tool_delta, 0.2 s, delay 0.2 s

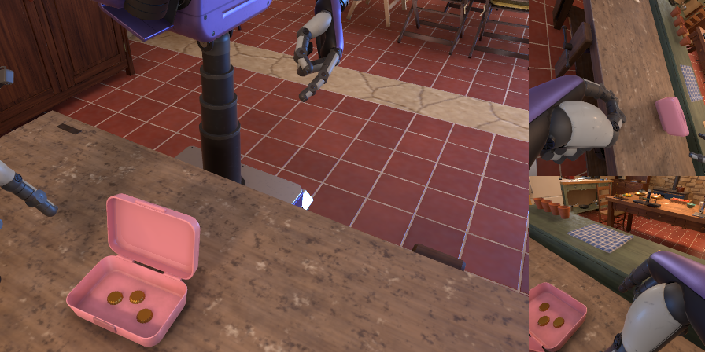R -466 627 586, 50 86 -10, -17 -2 -99, 110, tips 26 -11 218, 26 174 220, 11 76 130, -17 70 116, -38 68 104. L 47 484 1072, -85 29 -44, -52 -59 61, 0, tips 57 -136 166, 50 -192 213, 9 -70 112, -17 -66 103, -38 -66 96. Camera 766, 0 62 78, 100 -1 0

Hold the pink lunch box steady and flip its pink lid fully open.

done
